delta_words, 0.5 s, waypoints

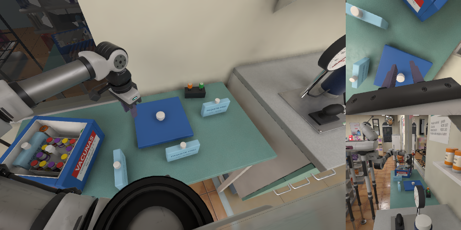R -161 443 366, 0 100 0, -77 0 64, 34. Base. Head -16 52. Camera 598, 0 79 62, 100 0 0

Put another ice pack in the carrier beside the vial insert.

R right 194 away 64 ccw 30 open 12 B500500500
